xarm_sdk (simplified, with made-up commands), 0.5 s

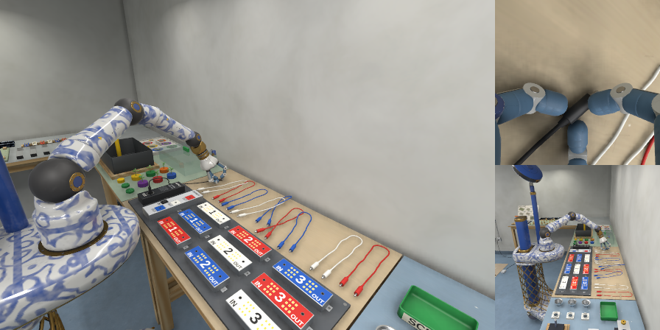R 687 204 6, 41 -20 -89, 0 -97 22, 21, tips 0 -18 132, 16 9 133, -16 9 132. Base. Camera 53 -718 538, 62 69 -37, 75 -66 1
arm.set_servo_cartesian([687.0, 203.5, 5.5, 165.9, -23.6, 5.9])
arm.set_gripper_position(124)
arm.move_thumb(0.0, -18.2, 132.4)
arm.move_index(16.2, 9.4, 132.8)
arm.move_middle(-15.8, 9.3, 132.2)
base.move(0.0, 0.0, 0.0)

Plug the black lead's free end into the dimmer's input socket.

arm.set_servo_cartesian([687.2, 203.8, -1.5, 165.9, -23.8, 5.9])
arm.set_gripper_position(133)
arm.move_thumb(0.0, -19.2, 132.1)
arm.move_index(15.8, 9.4, 133.0)
arm.move_middle(-17.4, 9.3, 132.5)
base.move(-0.1, 0.0, 0.0)
